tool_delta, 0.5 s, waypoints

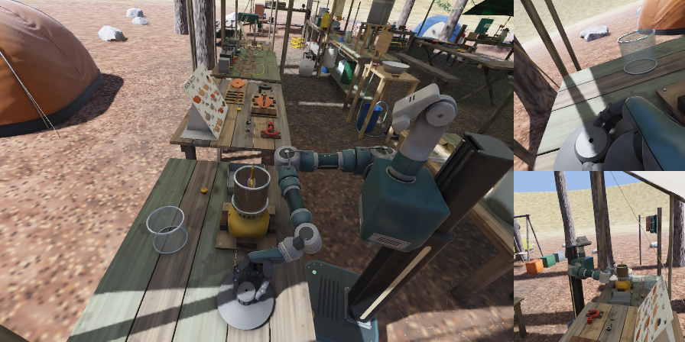R 27 654 296, -36 58 -73, -90 -1 44, 47, tips 15 16 124, 24 79 125, 5 78 125, -10 42 56, -22 41 51. Camera 1441, 5 62 78, 100 -8 0

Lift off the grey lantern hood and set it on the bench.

R500500500500500500507t500496500i500504500m500504500r500500500l501499501
